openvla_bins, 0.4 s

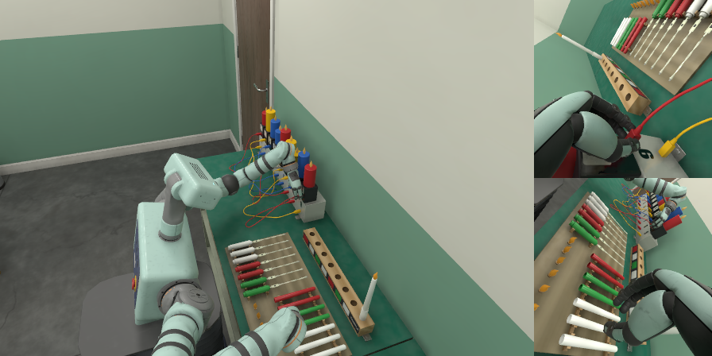R 75 422 935, 19 80 57, 12 -59 79, 21, tips 13 22 104, 20 56 105, 6 56 105. L 128 78 1463, 18 75 64, -33 -56 76, 7, tips 14 -29 104, 20 -48 105, 5 -48 105. Base. Camera 1076, 0 -80 -60

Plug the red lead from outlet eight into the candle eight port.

128 128 128 128 128 128 67 128 128 128 128 128 128 128 128 128 129 128 129 128 131 131 0 128 122 125 128 132 126 128 131 127 128 128 128
